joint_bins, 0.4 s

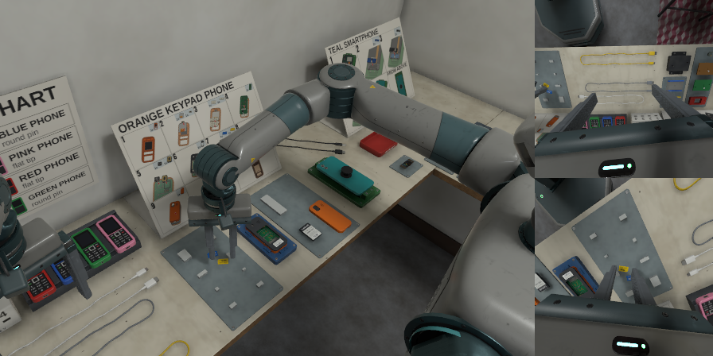R joints 92 8 -98 94 -88 82 -49, 560 63 847, -1 0 -100, 71 70 -1, 35. L joints 110 62 -95 98 101 -101 37, 576 429 1027, 0 0 -100, 0 100 0, 128. Torso joints 629. Base. Camera 134 476 1616, 44 -59 -67, -78 -63 4

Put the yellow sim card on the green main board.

120 127 123 125 120 122 128 62 128 128 128 128 128 128 128 255 128 128 128 128
